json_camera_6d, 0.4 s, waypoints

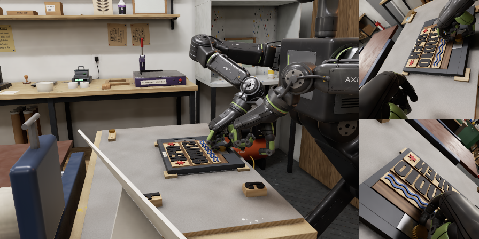R 137 101 997, 1 97 25, -97 6 -21, 10, tips 11 29 107, 18 63 109, 6 44 63, -10 43 56, -22 41 51. L 176 85 756, 2 97 26, 82 13 -55, 21, tips 16 -22 107, 17 -71 108, 6 -44 74, -10 -40 66, -21 -39 59. Base. Camera 386, -2 -97 -26
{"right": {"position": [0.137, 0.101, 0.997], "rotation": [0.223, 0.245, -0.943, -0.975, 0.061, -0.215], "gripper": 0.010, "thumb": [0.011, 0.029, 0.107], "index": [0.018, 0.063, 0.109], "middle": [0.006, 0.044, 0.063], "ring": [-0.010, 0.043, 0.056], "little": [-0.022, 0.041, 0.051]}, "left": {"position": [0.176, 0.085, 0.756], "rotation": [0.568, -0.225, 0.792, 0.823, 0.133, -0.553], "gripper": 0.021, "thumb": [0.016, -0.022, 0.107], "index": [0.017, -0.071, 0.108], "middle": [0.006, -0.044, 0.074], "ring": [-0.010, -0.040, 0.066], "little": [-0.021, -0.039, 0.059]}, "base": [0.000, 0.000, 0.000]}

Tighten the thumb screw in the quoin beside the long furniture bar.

{"right": {"position": [0.136, 0.101, 0.998], "rotation": [0.401, 0.228, -0.887, -0.916, 0.108, -0.386], "gripper": 0.018, "thumb": [0.010, 0.022, 0.107], "index": [0.016, 0.071, 0.108], "middle": [0.006, 0.044, 0.064], "ring": [-0.010, 0.041, 0.057], "little": [-0.021, 0.041, 0.051]}, "left": {"position": [0.176, 0.085, 0.756], "rotation": [0.568, -0.225, 0.792, 0.823, 0.133, -0.552], "gripper": 0.021, "thumb": [0.016, -0.022, 0.107], "index": [0.017, -0.072, 0.108], "middle": [0.006, -0.044, 0.073], "ring": [-0.010, -0.040, 0.065], "little": [-0.021, -0.039, 0.059]}, "base": [0.000, 0.000, 0.001]}
